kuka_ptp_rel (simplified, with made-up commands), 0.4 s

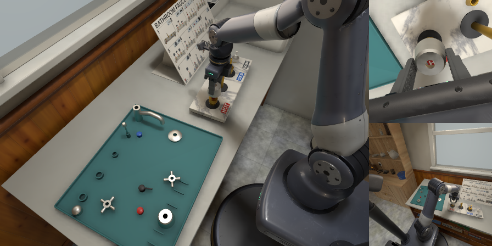R joints 24 35 88 1 57 -25, 475 -184 135, 1 1 -100, 0 -100 -1, 51. Torso joints 497. Base. Camera 250 404 749, 31 -50 -81, -86 -51 -2

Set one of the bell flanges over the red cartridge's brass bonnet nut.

PTP_REL {A1 0.05, A2 0.72, A3 0.33, A4 0.01, A5 -1.04, A6 -0.07}
GRIP(41.1)
